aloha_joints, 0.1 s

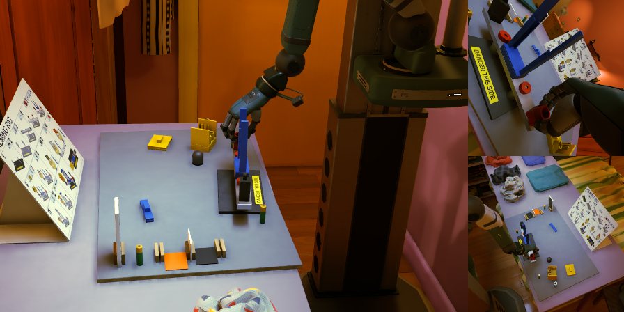R joints 88 34 137 -32 -21, 80 -430 107, -21 -9 -97, 32 -95 2, 26, tips 14 26 124, 24 67 124, 6 67 125. Torso joints 715. Base. Camera 1679 -645 885, -88 11 -46, 11 99 4
[1.529, 0.599, 2.400, -0.551, -0.362, 0.27, 0.014, 0.026, 0.124, 0.024, 0.067, 0.124, 0.006, 0.067, 0.125, 0.715, 0.000, 0.000, 0.000]

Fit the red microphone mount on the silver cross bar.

[1.528, 0.603, 2.398, -0.553, -0.362, 0.65, 0.015, 0.002, 0.124, 0.025, 0.093, 0.124, 0.006, 0.090, 0.125, 0.715, 0.000, 0.000, 0.000]
